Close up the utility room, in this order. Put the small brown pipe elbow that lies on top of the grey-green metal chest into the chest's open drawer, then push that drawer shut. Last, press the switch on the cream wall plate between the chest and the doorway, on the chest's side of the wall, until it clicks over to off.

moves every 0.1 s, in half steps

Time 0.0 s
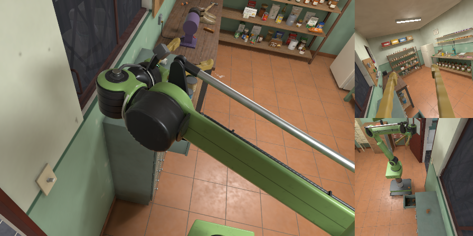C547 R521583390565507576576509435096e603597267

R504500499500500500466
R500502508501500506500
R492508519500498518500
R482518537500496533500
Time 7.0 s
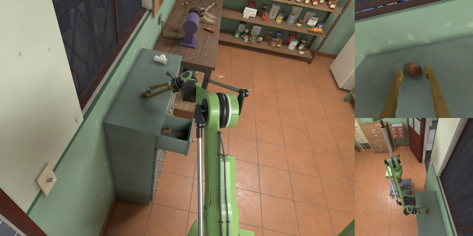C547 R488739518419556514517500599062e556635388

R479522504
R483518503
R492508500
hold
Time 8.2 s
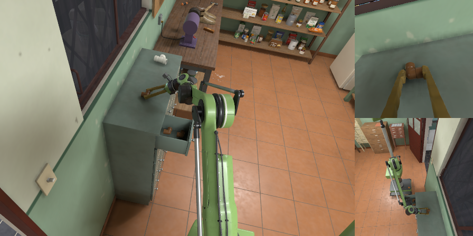C547 R484743518418556514517500599045e554638390

R511484498
R524470495500500498500
R540454484499500496500
R551446471497500493500
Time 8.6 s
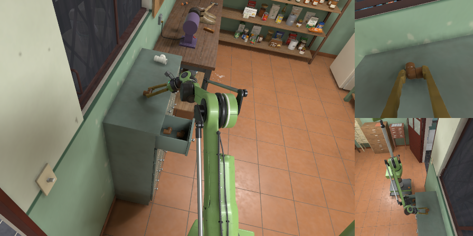C547 R488738517419557514517500599045e556634387

R558448453497500485500
R566458436496500477500
R567472420496500471500
R564484413494500468500
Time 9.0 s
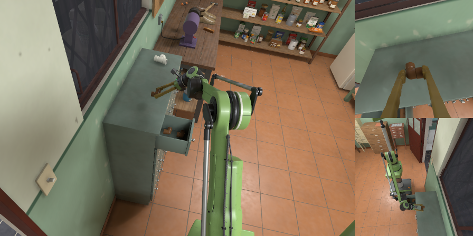C547 R501729504428568513518500598045e560620373

R561490410493500466500
R561492408493500466500
R563500409493500466500
R562512414492500468500
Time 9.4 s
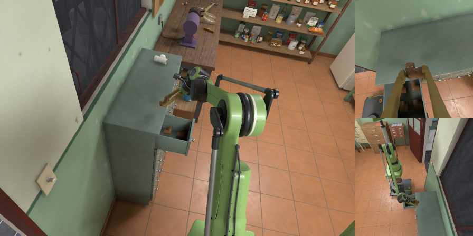C547 R514728486446584510518500598045e560607357

R557530430495498476500
R550548445495498483500
R540570461496500489500
R528584473498500491500
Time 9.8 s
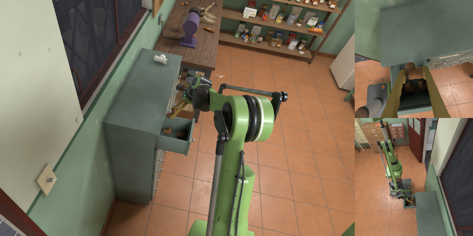C547 R524737473458590508518500598045e561604352

R517590487
R509588494
R504582499
R502574498
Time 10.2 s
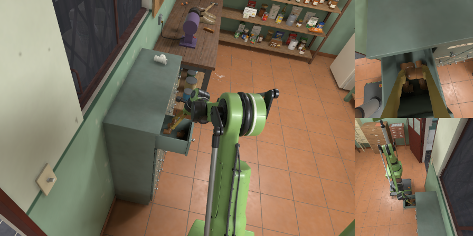C547 R526754471459591508518500598045e561610362

R502556498
R502538500
R502518500
hold
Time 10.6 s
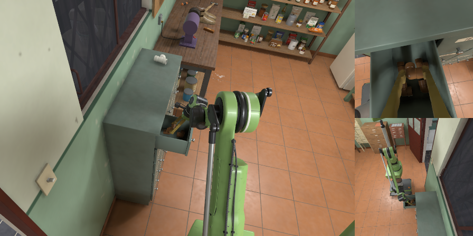C547 R526765471460591507518500598045e561615367

hold
hold
R502516500
R502532500
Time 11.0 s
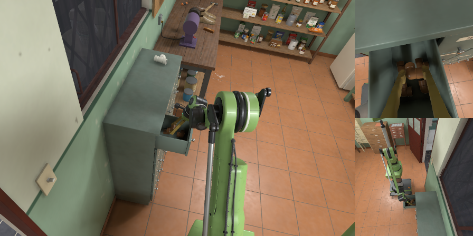C547 R526767471460591508518500598045e561615368

R502542500
R502540500
R502536500
R502532500498500498500
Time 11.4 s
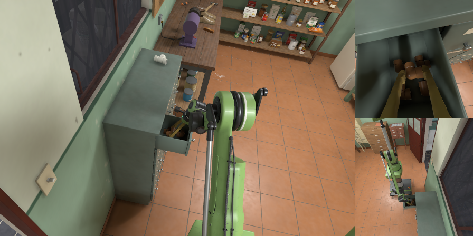C547 R526774471459591507518501598046e561619373

R500536502
R500532502501500496510
R502522500502500498508
hold
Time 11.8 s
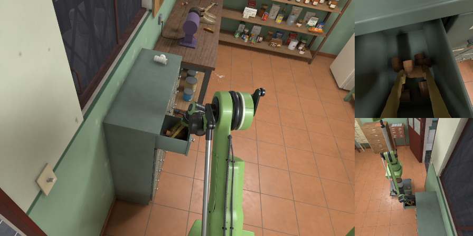C547 R526778471459591507518500598048e561621376

hold
R500508502498500498500
hold
R500506502
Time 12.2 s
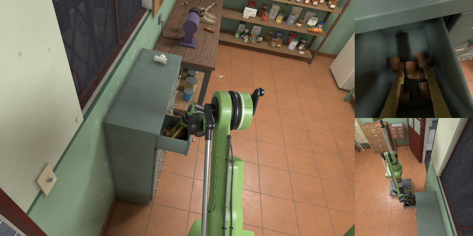C547 R526778471460591508518499598056e561622376

hold
hold
hold
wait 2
R500490500
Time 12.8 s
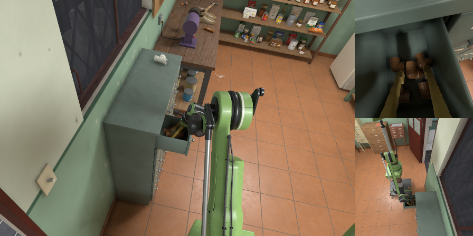C547 R526778471460591508518499598055e560622376

R500470500496500499460
R502438500498500500460
R504414499500500502460
R509398498501502504460
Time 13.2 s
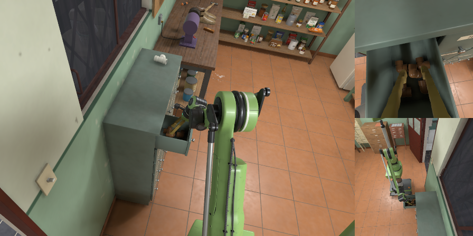C547 R526765472460591507518500598037e561616369

R515392497501504504460
R524396495503506507500
R536404493504508511500
R558430485507512518500
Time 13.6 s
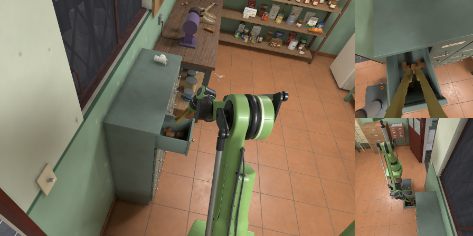C547 R531744470455589511523500597001e564606355

R578456479508514522500
R595482474509518524500
R604498472509518524500
R606508470509520524500
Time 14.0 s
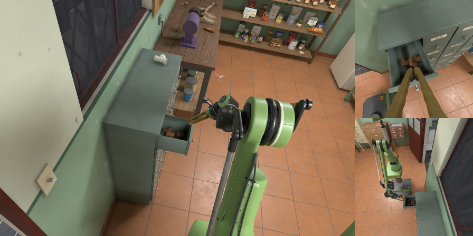C547 R548741465444580521534498594000e573603348

R600516471509518524500
R580534477507516524500
R554552484506514520500
R525572495505512515500
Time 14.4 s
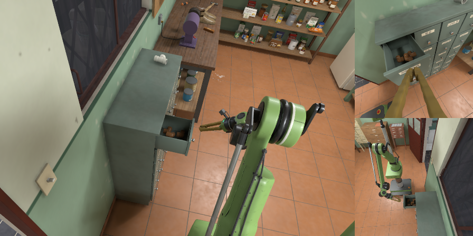C547 R565749461434567535546499589000e584607353

R504580499504510513500
R485568503502508509500
R473544505501504504500
R465518503
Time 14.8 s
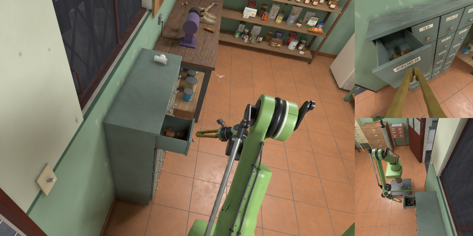C547 R561762461432561540551500586000e588615364

R464506507
R460500508
R449498510
R432500513
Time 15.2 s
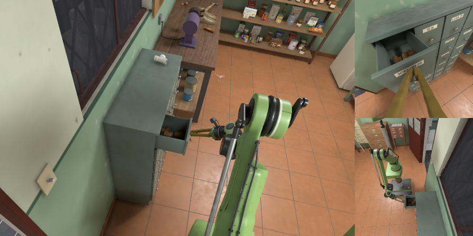C547 R552762463432562540551500586000e584615366

R418500514
R409500517
R407500516
R407500516
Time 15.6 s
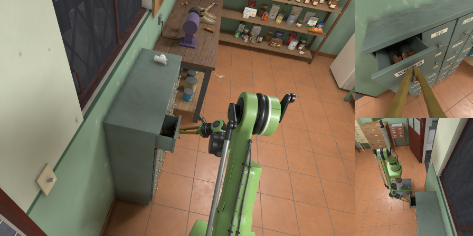C547 R534762466433562540551500586000e575615368

R409500515
R416498514
R428498512
R449498508
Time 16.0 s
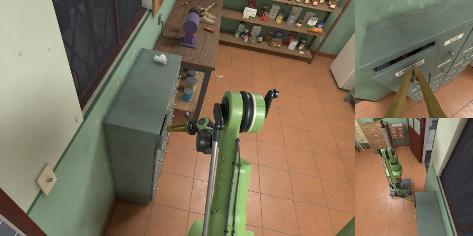C547 R518762469433563540551500586000e566615368

R471498504
R477498502
R482498500500500502500
R487498502
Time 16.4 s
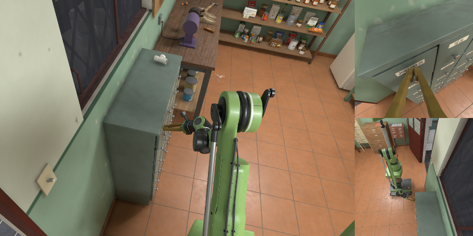C547 R514762470433562540551500586000e564616369

R487498502
hold
hold
hold
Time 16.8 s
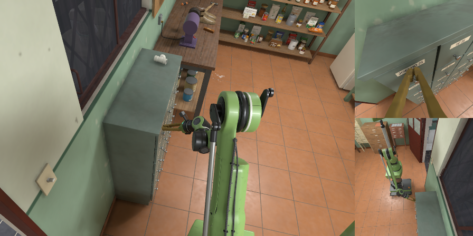C547 R513762470432562540551500586000e563616369

R511488494
R527476487
R546458473
R553444460500498500500
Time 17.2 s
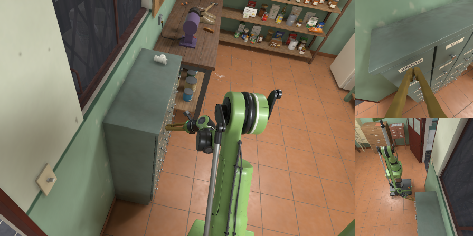C547 R519756466432562539551500586000e565612364

R530438443502496500500
R502440431502494502500
R467448422500494502500
R445452418500492502500
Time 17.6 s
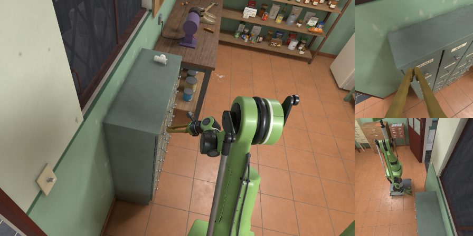C547 R517744451430562537547500588000e566602349

R434454413502490502500
R433454415501490504500
R433452415501492504500
R433454415500492502500
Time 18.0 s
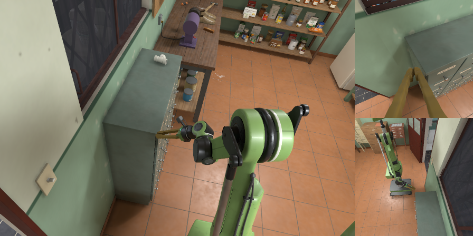C547 R502735434428560533542500591000e561595331

R433454415500490502500
R435454416501490504500
R433454415501490504500
R433454415501490504500
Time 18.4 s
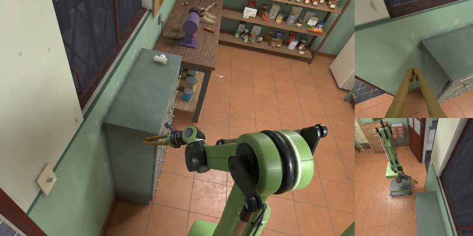C547 R488726416425560529536500593000e560590311

R433454417501490504500
R435452418501490504500
R435452416499490504500
R435452416499490504500
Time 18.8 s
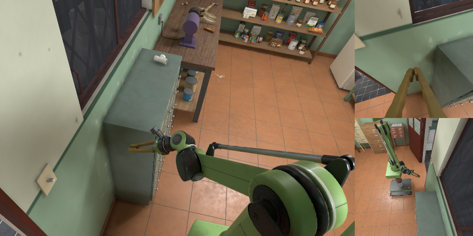C547 R475718400423559524530500595000e564588291

R433454415501490504500
R433454415501490506500
R433454415501492506500
R433454417499492504500
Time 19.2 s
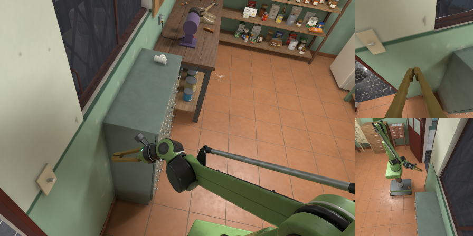C547 R459708380421558520524500597000e573589275

R431456415499492504500
R429458416501492504500
R429462415501492504500
R429464415
